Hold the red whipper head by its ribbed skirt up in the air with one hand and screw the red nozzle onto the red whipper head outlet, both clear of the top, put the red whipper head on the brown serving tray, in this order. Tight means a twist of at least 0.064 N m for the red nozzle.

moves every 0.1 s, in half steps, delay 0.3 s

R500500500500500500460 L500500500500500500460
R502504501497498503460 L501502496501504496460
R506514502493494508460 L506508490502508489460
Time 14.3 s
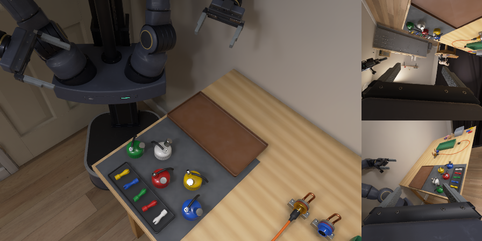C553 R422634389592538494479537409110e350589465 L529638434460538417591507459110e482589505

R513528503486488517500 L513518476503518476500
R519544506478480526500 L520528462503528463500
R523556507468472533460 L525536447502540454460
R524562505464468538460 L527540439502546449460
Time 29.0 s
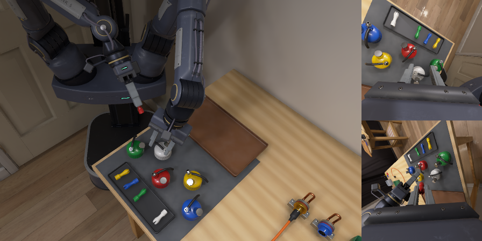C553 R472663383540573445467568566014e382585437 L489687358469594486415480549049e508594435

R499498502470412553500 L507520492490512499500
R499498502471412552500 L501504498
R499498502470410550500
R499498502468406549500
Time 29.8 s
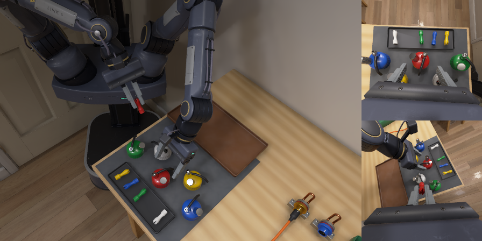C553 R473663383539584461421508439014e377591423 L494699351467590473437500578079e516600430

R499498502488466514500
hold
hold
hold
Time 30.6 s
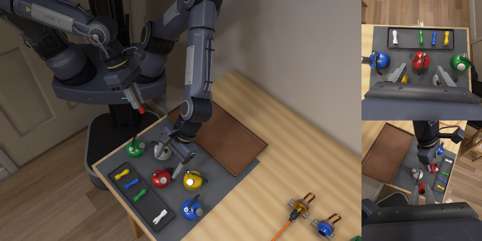C553 R473663383538587467464481409014e376594418 L494699351467591473437500578079e516600430

R497500503 L485544487498502499500
L487534491
L491522495e492512482
L494510498
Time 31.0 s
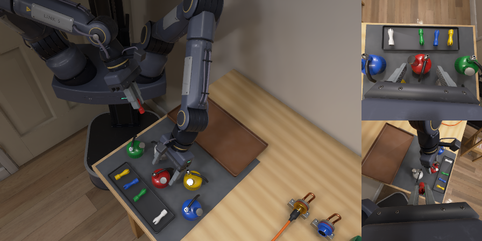C553 R473663383538586467464481409014e376594418 L492707348467591474438500579079e515604424

L496502499
hold
hold
L500498503500500500460
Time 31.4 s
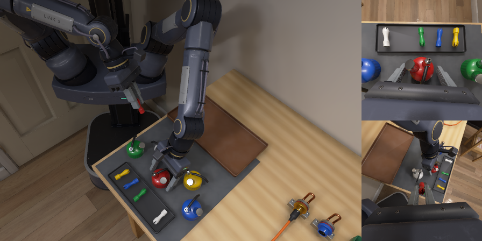C553 R473664383538586467464481409014e376594418 L490713346467591474439500579079e514607420

L500498503500500500460
L499498502500500500460
hold
L499498502500500500460
L499498502500500500490
L499498502500500500490
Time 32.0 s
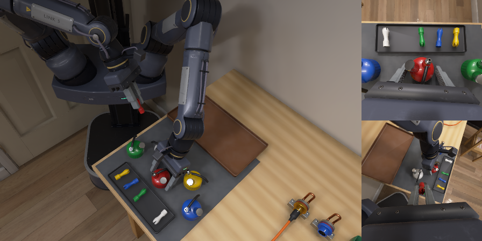C553 R473664383538586467464481409014e376594418 L490713346467591474438500579065e515607420

L499498502500500500490
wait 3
R499498502
hold
hold
L499486502
L499468502
L499442504500502500500
L496424510500506500500
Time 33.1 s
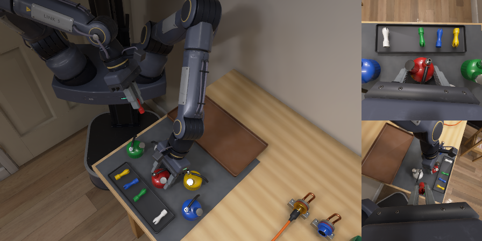C553 R473664383538586467464481409014e376594418 L490713346467591474438500579059e514607420

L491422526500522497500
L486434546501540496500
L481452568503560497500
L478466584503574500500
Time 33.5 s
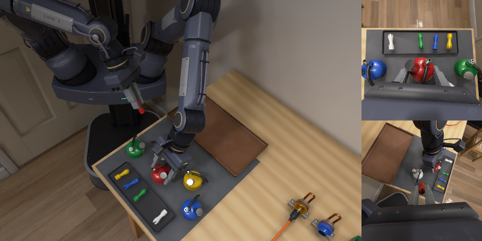C553 R473664383538586467464481409014e376594418 L490703347466591475440500580059e513603425

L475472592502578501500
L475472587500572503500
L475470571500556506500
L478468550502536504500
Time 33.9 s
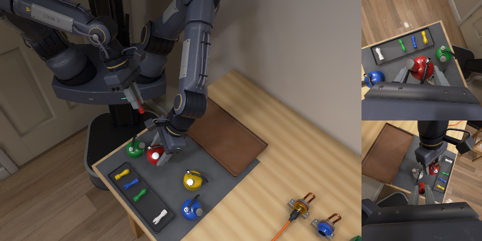C553 R473664383538586467464481409014e376594418 L486692360461592490476500597059e515598433

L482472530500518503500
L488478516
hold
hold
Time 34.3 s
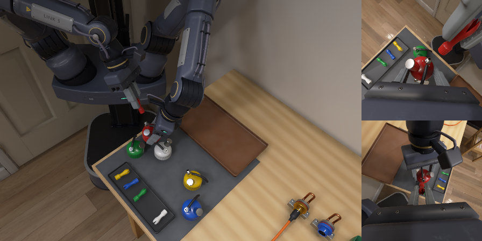C553 R473664383538586467464481409014e376594418 L482686374459591507516500599059e517596439

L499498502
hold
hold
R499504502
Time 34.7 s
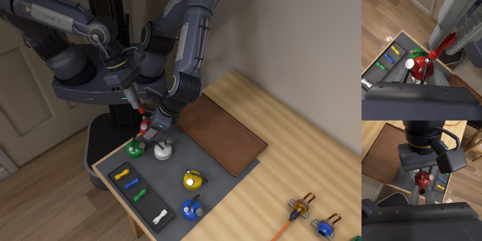C553 R473664383538586467464481409014e376594418 L480683376458591508519500598059e516595441

R499510502
R500512500
R500512500
R500510500
R501508498
R501506498
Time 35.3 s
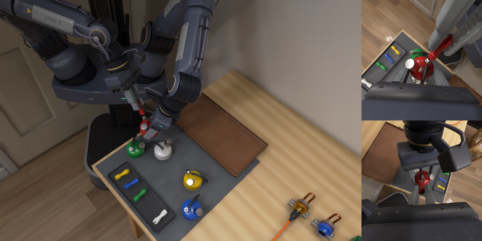C553 R473665383538586467464481409014e376594417 L480683376458591508519501598059e516595441

R500504500
R500502503
R499500502
hold
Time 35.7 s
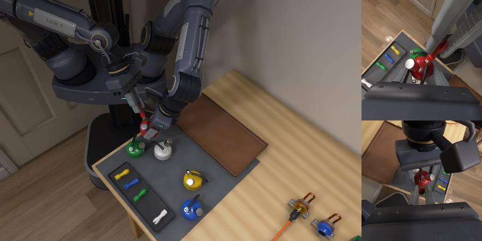C553 R473667382538586467464481409014e377595416 L480683376458591508519501598059e516595441

hold
R499500502519542484500
R499500502536584468500
R499500502543602460500
R499500502544606459500
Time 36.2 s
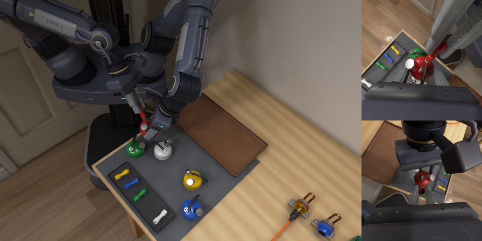C553 R473668382538586467464481409014e377595416 L480683376458591508519500598059e516595441

R499498502544606459500
R499500502544606459500
R497500500544604459500
R497500500543602460500
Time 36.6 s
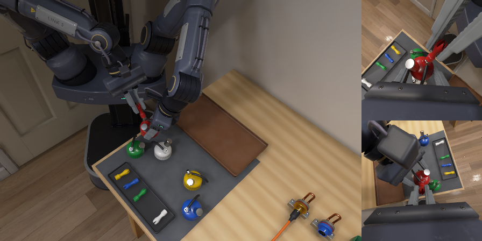C553 R473668382538586467415519451014e379592421 L480683376458591508519500598059e516595441

R497500500543604460500
R499500502543604460500
R499500502545606460500
R497500500545606460500 L499496502
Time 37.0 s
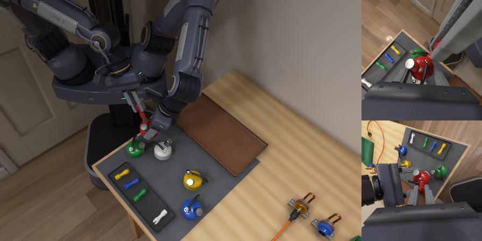C553 R473668382538586466419549532015e382590426 L480683376459591508519500598059e516595441

R497500500544606459500
R499500502543604460500
R499500502544606459500
R499500502543604460500
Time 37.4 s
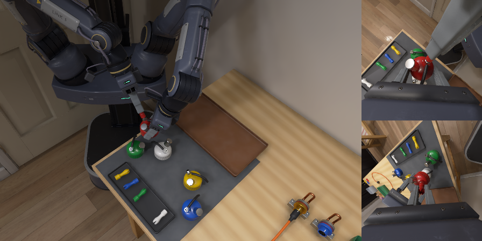C553 R473668382537587466482543589015e385588431 L480683376458591508519500598059e516595441

R497500503544606459500
R499500502544604459500
R499500502543602460500e522494527
R499500502543604460500
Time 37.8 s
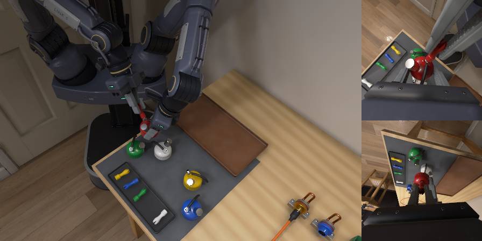C553 R473668382536587466559507581015e388586435 L480683376458591507519501598059e516595441

R500500503543604460500
R500500503544606459500
R500500503543604460500
R500500503544604459500
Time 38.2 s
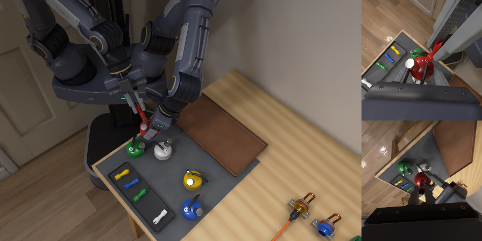C553 R473668382536587467593467515015e392585441 L480683376458591508519501598059e516595441

R500498503544602459500
R499498502544604459500
R499500502543604460500
R500500500543604460500
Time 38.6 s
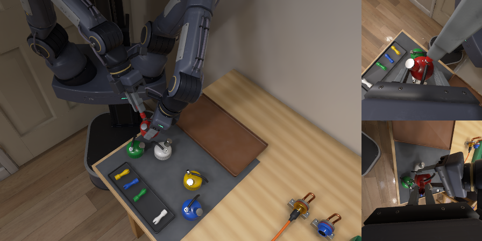C553 R473668382537587468561451437015e396585446 L480683376458590508520501598059e516595441

R500500500543604460500
R499500502538596462500
R499500502524562476500e526506525
R499498502509522492500
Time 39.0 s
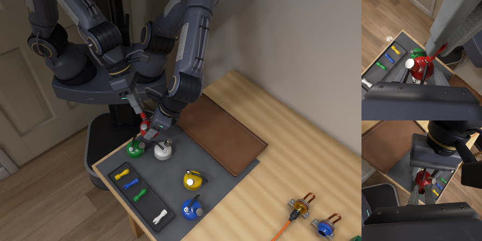C553 R473668382538587468484472405015e401585452 L480683376458591507519501598059e516595441

hold
hold
R499500502497500500510
R499500502497500500507
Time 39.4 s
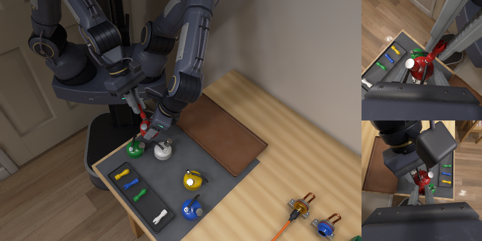C553 R474668382538587467439497420015e406585457 L480683376458590508519501598059e516595441

hold
hold
R499498502497492503500
R497498503483458517500
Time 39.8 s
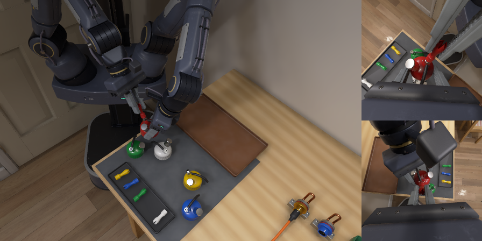C553 R474668382538586467439496421015e406586457 L480683376458590508519501598059e516595441

R496500502465422531500
R496500502456404539500
R497500503453400542500
R499500502455398543500
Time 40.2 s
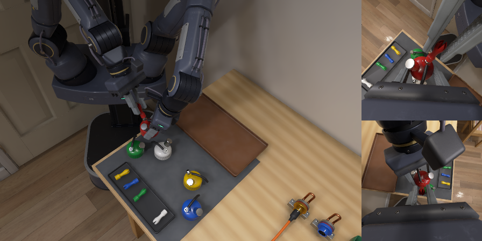C553 R474668382538587467450489414022e405585456 L480683376458591508519501598059e516595441

R500502500456398541500
R500502497457400540500
R500504500459400541500
R500504500458398543500
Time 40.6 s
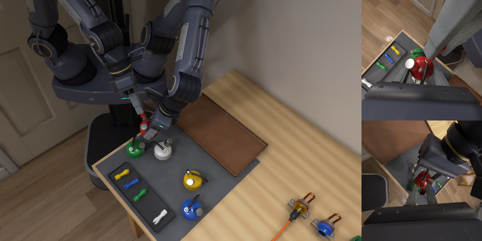C553 R474669382537586465525455414022e400585451 L480683376458591508519501598059e516595441

R500504500456398541500
R500504500457398540500
R500504500459400541500
R501504498459400541500
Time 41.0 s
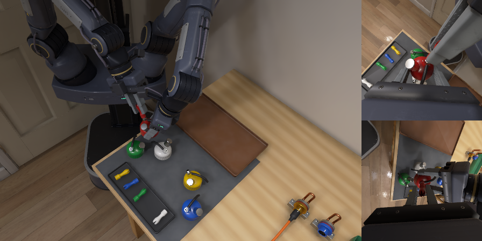C553 R474669381536586465584454472022e396585444 L480683376458591508519501598059e516595441

R501504498456398541500
R500504500457400540500
R500504500456398541500
R500506500456398541500
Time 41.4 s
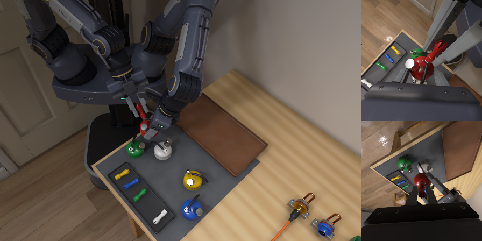C553 R475671381536586465585484550022e393586438 L480683376458591508519501598059e516595441

R500504500459400541500
R499502502458398543500
R499500502457400540500
R499500502456398541500
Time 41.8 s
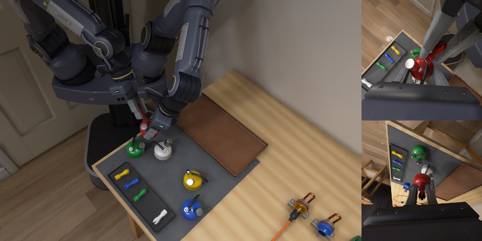C553 R475672380537586465527526593022e390588432 L480683376458591508519501598059e516595441

R499498502457400540500
R499498502457398540500
R497500503456398541500
R499500502456398541500
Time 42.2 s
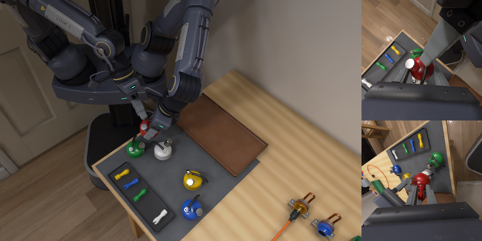C553 R475672380537586465450550571022e387590426 L480683376458591508519501598059e516595441

R499498502457400540500
R499498502456398541500
R497498503456396541500
R499498502458398543500
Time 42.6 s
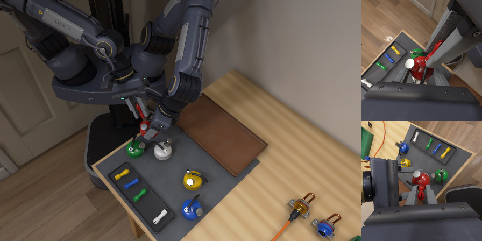C553 R475672380537586465408539499022e384592421 L480683376458591508519501598059e516595441

R499498502460406540497
R500500503473440525500
R497500503491478508500
hold
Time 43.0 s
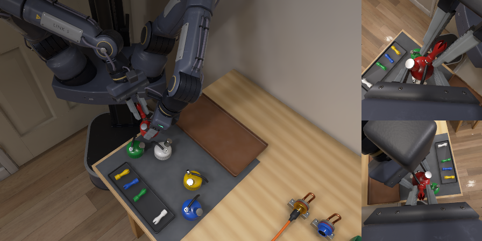C553 R475672380537586466430501428022e381595416 L480683376458591508519501598059e516595441

R499498502500500500497
hold
R499498502500500500497
hold
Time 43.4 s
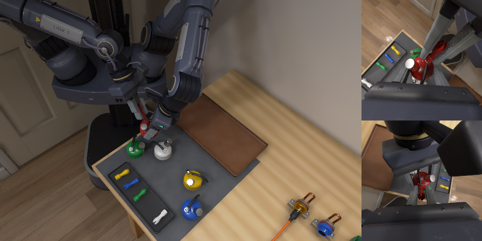C553 R475672380537586465453485413019e381596414 L480683376458591508519501598059e516595441

hold
R499498502498500499497 L497498503501500498500
hold
hold
hold
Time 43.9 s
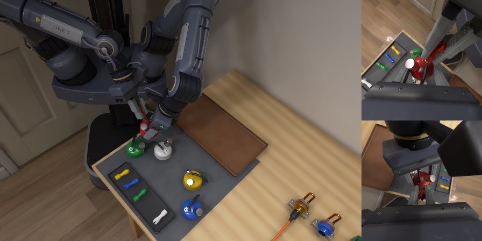C553 R475672380537586466453485413015e381596414 L480683376458590508519501598059e516595441

R499498502517542483500
R499498502534582466500
R499498502540598460500
R499498502540600460500
R499500502543602460500
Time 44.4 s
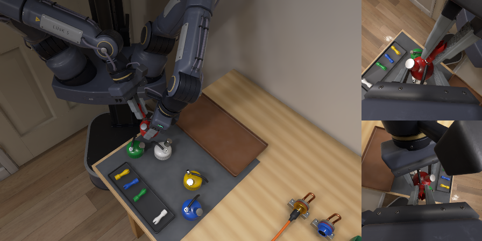C553 R475672380537586466443492418015e381596415 L480683376458591508519500598059e516595440

R498500499541600459500
R497500500540600460500
R497498500541600462500
R499498502543602460500
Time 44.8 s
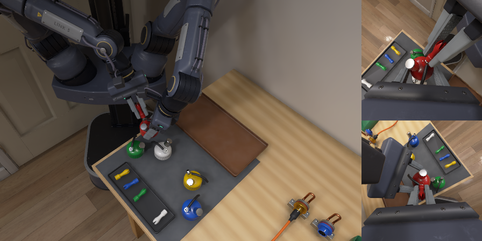C553 R475672380537586466407532480015e383593420 L480683376458591508519500598059e516595440

R499498502541600459500
R499500502541600459500
R497500500541602459500
R497500500541600459500
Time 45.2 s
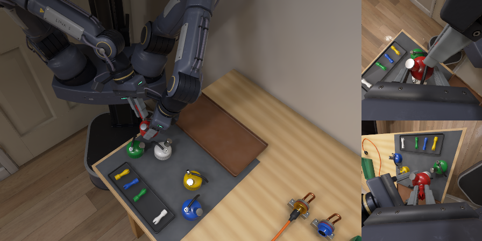C553 R475672380537586466434550556015e386590425 L480683376459591508519500598059e516595440

R499500502541600459500
R499498502543600460500
R499498502543600460500
R499500502540600460500
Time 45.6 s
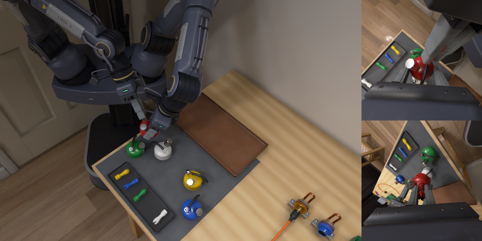C553 R475672380537586465506535593015e389588430 L480683376459591508519500598059e516595440

R499500502540602460500
R499500502541602459500
R499498502540600460500
R496500502540600460500
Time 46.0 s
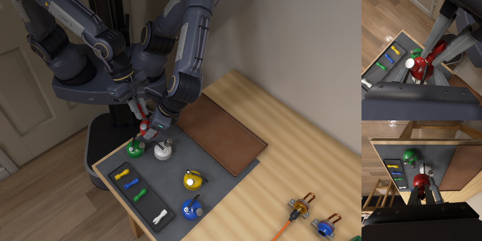C553 R475672380537587466573496568015e392587435 L480683376459591508520500598059e516595441

R497500503541602459500
R497500503541602459500
R499500502543600460500
R499500502543600460500
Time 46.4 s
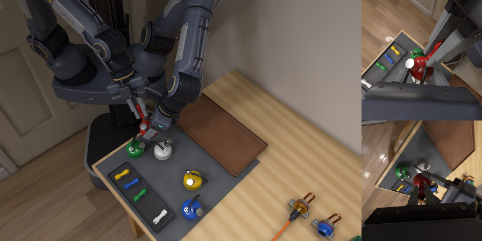C553 R475672380537586466591460497015e396586440 L480683376458591508520500598059e516595440

R499500502543602460500
R499500502540600460500
R499498502541600459500
R499498502540598460500
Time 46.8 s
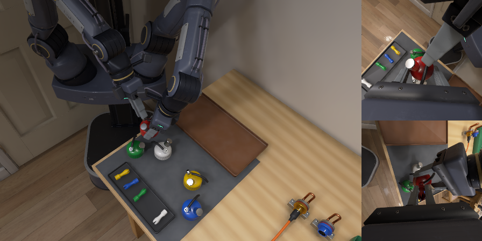C553 R475673380537586466547451427015e401586446 L480683376458591508519500598059e516595440

R499498502538594462507
R499500502524560476500
R499500502508522491500 L499498502
hold
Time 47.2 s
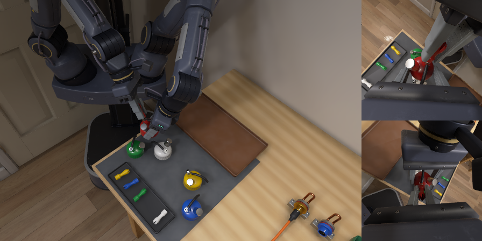C553 R475673380537586466471476407015e407586452 L480683376459591508519500598059e516595440

L499498502
hold
hold
R499498502483458517500
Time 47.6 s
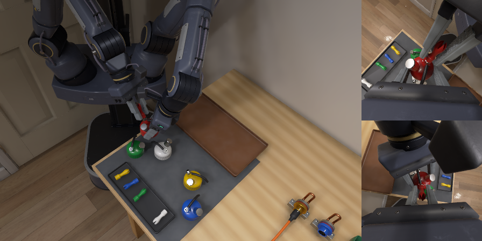C553 R475673380537586466446490417022e409587455 L480683376459591508519500598059e516595440

R499498502467418532500
R497496500459402538500
R497498500459400538500
R497498503457400540500
R497498503457400540500
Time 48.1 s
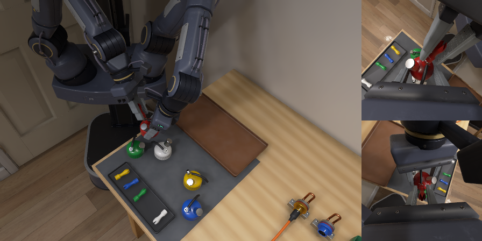C553 R476673380537586466474474407022e407586452 L480683376459591508519500598059e516595440

R497498503459400538500
R497498500457400540500
R497498500456398539500
R499498504457398540500
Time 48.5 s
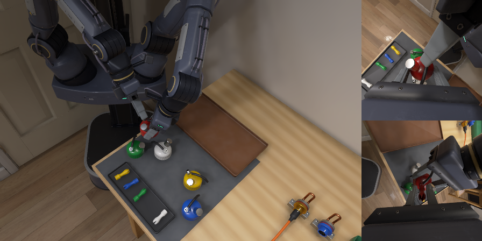C553 R475673380537586466550451429022e401586446 L480683376459591508519500598059e516595440

R497498503457400540500
R499498502457400540500
R499498502456400539500
R497498503456400539500
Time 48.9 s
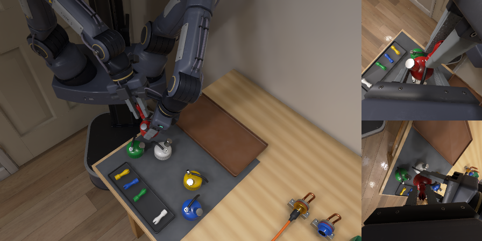C553 R475673380538586466592460500022e396586440 L480683376459591508519500598059e516595440

R497498503456398541500
R497498503457400540500
R499498502457402540500
R497498503456400539500
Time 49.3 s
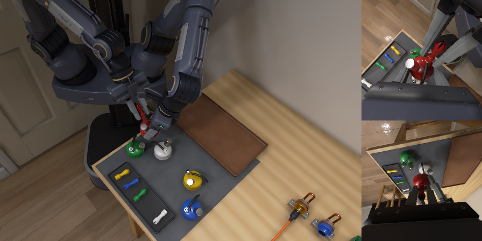C553 R475672380538586466571497571022e392587434 L480683376459591508519500598059e516595440

R499498502456398539500
R499498502457400540500
R499498502457402540500
R499500502456400539500
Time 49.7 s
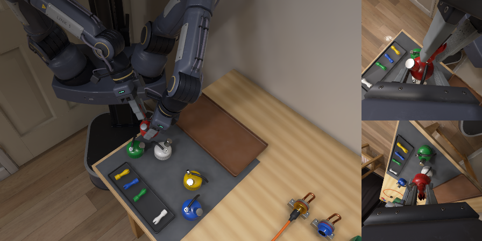C553 R475672380537586466501536593022e388589429 L480683376459591508519500598059e516595440

R497500503456400539500
R497500503456398541500
R499498502456398541500
R499498502456400539500
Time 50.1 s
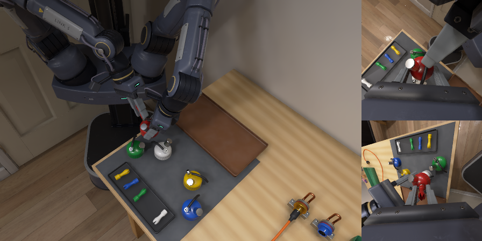C553 R475672380538586466432551553022e385591424 L480683376459591508519500598059e516595440

R499498502456400539500
R499500502457400540500
R499498502456398541500
R499500502460406537497
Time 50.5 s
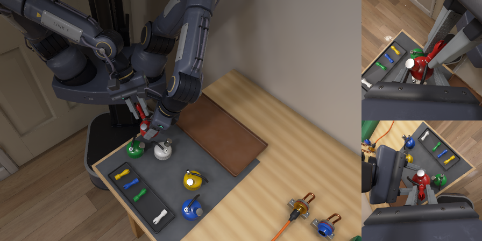C553 R475672380538586466408530475022e382593419 L480683376459591508519500598059e516595440

R497498503475438523500
R497498503491478508500
R499498502497496500497
hold
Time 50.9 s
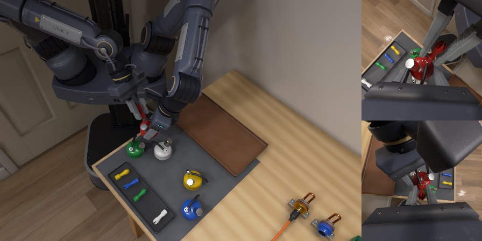C553 R475672380537586466446491416022e380597414 L480683376459591508519500598059e516595440

R499500502500500500497
hold
R499498502500502500497
R499498502
